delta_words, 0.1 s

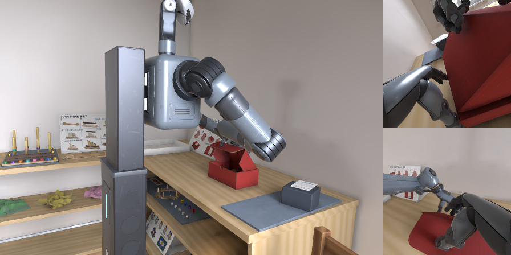R 199 254 1327, -39 77 51, 82 4 57, 66, tips 16 5 124, 27 87 125, 6 88 124, -13 40 66. L 277 390 1426, -17 98 -13, -64 -1 77, 96, tips 16 12 122, 29 -104 124, 6 -105 125, -13 -40 67. Base. Camera 1216, 0 13 99, 100 -3 0

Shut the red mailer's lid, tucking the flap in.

R right 1 down 2 near 3 tipaway 2 tipright 3 close 2t501502499i500500500m500500500r500500500 L near 3 tipaway 0 close 1t503498501i500500500m500500500r500500500 B500500500
